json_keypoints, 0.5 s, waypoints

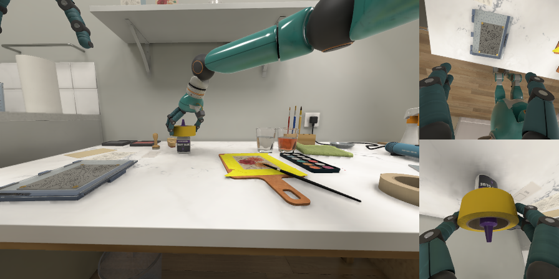R 740 11 845, 49 29 -82, -50 87 1, 89, tips 0 -55 145, 12 51 147, -12 50 146. L 470 237 1023, 0 0 -100, 0 -100 0, 126, tips 0 75 145, 12 -74 147, -12 -74 147. Camera 178 -13 886, 98 -14 -14, -14 -99 0
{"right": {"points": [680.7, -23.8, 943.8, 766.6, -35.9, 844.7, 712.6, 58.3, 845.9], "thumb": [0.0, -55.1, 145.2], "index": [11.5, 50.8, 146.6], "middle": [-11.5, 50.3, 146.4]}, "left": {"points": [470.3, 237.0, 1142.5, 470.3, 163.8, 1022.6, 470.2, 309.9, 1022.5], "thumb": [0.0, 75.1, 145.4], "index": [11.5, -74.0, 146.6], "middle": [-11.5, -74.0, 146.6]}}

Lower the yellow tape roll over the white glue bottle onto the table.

{"right": {"points": [681.0, -23.4, 879.6, 763.3, -29.2, 780.6, 716.5, 52.4, 781.6], "thumb": [0.0, -44.6, 145.4], "index": [11.5, 41.8, 146.6], "middle": [-11.5, 41.5, 146.5]}, "left": {"points": [470.1, 237.1, 1142.6, 470.1, 164.0, 1022.7, 470.1, 310.1, 1022.6]}}
